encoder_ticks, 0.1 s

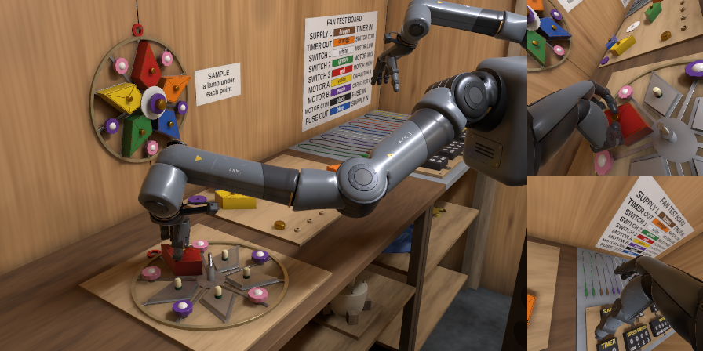R joints 97 38 -68 80 -112 83 -117, 604 53 283, 0 0 -100, 100 0 0, 96, tips 17 -13 122, 29 106 123, 6 107 125, -18 107 121. L joints -25 56 62 61 86 -89 -73, 173 777 47, 4 0 -100, -98 20 -4, 7, tips 17 -29 107, 25 -59 109, 6 -45 63, -14 -43 56. Torso joints 614. Base. Camera -774 894 586, 89 -28 -36, -30 -95 0
3153,2484,1271,2958,778,2987,711,96,17,-13,122,29,106,123,6,107,125,-18,107,121,1758,2684,2749,2738,3023,1030,1217,7,17,-29,107,25,-59,109,6,-45,63,-14,-43,56,614,0,0,2048

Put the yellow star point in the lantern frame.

3153,2484,1271,2958,778,2987,711,96,17,-13,122,29,106,124,6,107,125,-18,107,121,1758,2684,2749,2738,3023,1030,1216,12,18,-27,107,26,-65,109,6,-43,70,-14,-40,62,614,0,0,2048
